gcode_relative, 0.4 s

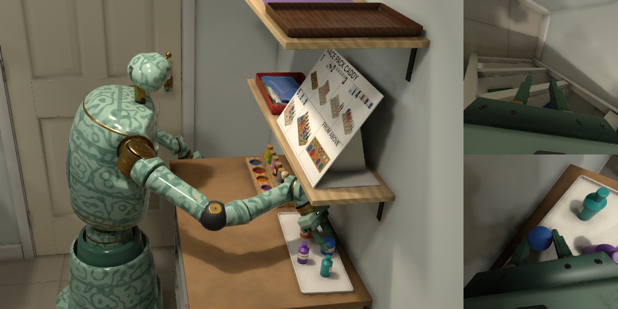R 728 -442 822, 48 -42 -77, -68 -74 -2, 44. L 410 333 622, 56 0 -83, 83 0 56, 35. Base. Camera 154 -1751 1896, 16 86 -48, 99 -16 4

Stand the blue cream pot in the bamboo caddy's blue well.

T1 G91 G1 X-0.3 Y0.9 Z7.1 A0.0 B0.0 C0.0 S33.7
